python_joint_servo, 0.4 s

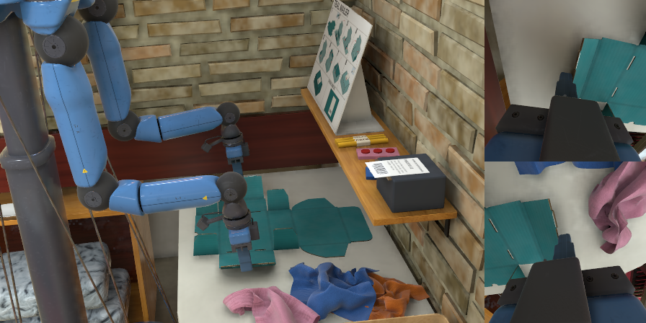R joints 4 -2 98 1 -90 -4, 444 -236 57, 10 0 -99, 1 -100 0, 0. L joints 9 -2 98 1 -90 -9, 440 272 57, 10 0 -100, 1 -100 0, 0. Torso joints 745. Base. Camera 444 -1567 946, 0 91 -41, 100 -3 -6
right.servo_j([0.062, -0.040, 1.706, 0.009, -1.565, -0.070])
right.gripper.move(0.000)
left.servo_j([0.162, -0.037, 1.705, 0.014, -1.573, -0.152])
left.gripper.move(0.000)
torso.move(0.745)
base.move(0.000, 0.000, 0.000)

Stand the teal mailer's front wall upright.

right.servo_j([0.137, -0.017, 1.723, 0.013, -1.631, -0.144])
left.servo_j([0.239, -0.003, 1.698, 0.014, -1.629, -0.238])
